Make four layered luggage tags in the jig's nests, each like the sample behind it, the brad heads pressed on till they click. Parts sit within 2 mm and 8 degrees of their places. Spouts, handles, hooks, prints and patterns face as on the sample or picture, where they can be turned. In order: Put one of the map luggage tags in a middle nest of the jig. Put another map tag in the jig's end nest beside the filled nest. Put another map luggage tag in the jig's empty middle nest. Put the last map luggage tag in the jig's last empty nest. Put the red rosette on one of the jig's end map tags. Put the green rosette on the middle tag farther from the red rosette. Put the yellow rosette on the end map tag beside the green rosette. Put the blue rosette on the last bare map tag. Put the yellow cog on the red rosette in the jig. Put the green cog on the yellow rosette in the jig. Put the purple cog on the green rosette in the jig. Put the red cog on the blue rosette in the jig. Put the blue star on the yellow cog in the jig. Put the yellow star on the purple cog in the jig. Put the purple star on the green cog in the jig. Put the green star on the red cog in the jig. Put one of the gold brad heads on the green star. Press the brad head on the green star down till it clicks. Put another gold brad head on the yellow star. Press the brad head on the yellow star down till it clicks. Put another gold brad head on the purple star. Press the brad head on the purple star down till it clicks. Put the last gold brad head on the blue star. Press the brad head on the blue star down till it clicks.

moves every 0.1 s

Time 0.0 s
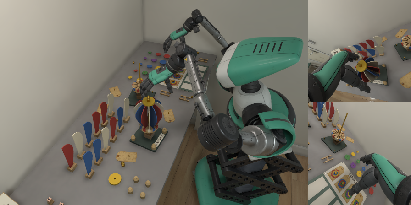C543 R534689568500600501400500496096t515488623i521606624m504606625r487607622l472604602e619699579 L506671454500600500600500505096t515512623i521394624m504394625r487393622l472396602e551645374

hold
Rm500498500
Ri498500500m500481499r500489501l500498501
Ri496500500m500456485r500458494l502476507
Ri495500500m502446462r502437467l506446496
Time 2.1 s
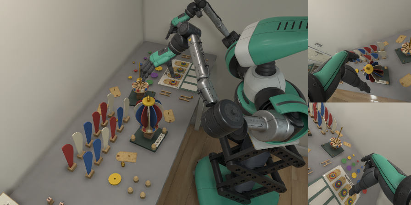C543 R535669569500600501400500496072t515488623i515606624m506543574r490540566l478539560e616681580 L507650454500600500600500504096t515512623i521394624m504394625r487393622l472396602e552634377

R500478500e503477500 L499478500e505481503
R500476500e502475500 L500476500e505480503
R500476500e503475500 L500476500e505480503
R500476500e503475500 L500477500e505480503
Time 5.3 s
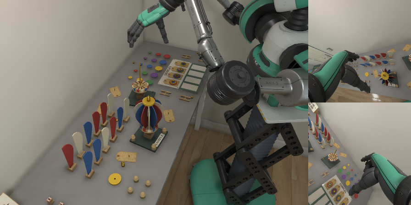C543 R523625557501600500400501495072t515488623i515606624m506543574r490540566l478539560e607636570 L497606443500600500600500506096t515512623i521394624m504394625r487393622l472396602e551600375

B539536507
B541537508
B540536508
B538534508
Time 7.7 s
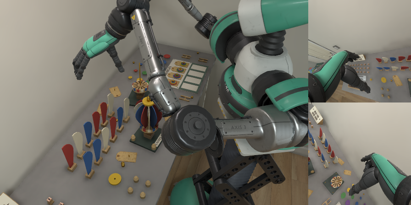C543 R484625518501600501401501490072t515488623i515606624m506543574r490540566l478539560e567636533 L464606402500600500599500510096t515512623i521394624m504394625r487393622l472396602e520600336

B508507501
B508508501
B509508502
B509508502
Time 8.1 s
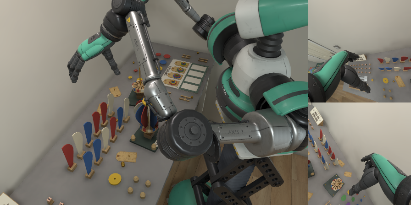C543 R481625514501600501401501490072t515488623i515606624m506543574r490540566l478539560e563636530 L461606398500600500599500511096t515512623i521394624m504394625r487393622l472396602e517600332

B509507502
B508507501
B508507502
B508508502
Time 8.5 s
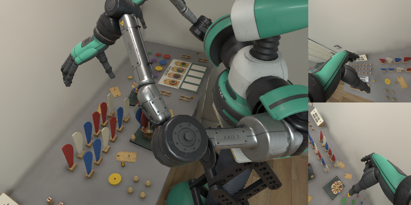C543 R477625510501600501401501489072t515488623i515606624m506543574r490540566l478539560e559636526 L458606394500600500599500511096t515512623i521394624m504394625r487393622l472396602e515600329

B508507502
B507507501
B507506501
B506506501
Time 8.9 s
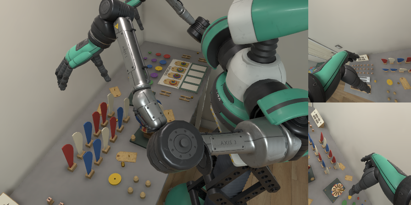C543 R474625506501600501401501489072t515488623i515606624m506543574r490540566l478539560e556636523 L455606390500600500599500512096t515512623i521394624m504394625r487393622l472396602e512600325

B506505501
B505504501
B505504501
B504503501
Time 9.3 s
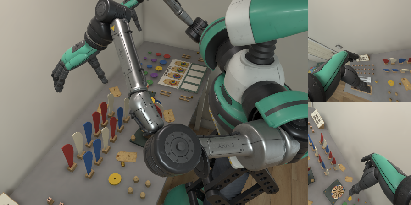C543 R472625504501600501401501488072t515488623i515606624m506543574r490540566l478539560e554636521 L453606388500600500599500512096t515512623i521394624m504394625r487393622l472396602e511600323

B503503500
B502502500
hold
B501501501
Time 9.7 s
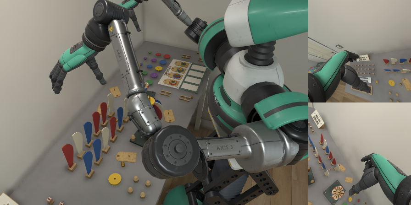C543 R472625503501600501401501488072t515488623i515606624m506543574r490540566l478539560e553636520 L453606387500600500599500512096t515512623i521394624m504394625r487393622l472396602e510600322

hold
hold
hold
hold
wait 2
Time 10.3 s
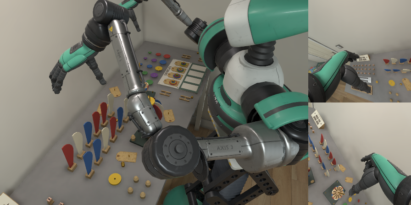C543 R471625503501600501401501488072t515488623i515606624m506543574r490540566l478539560e553636520 L453606387500600500599500512096t515512623i521394624m504394625r487393622l472396602e510600322

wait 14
R500500500
R498502503500499500500
R494506509499497499500e496504498
R490511514498495499500e494508496
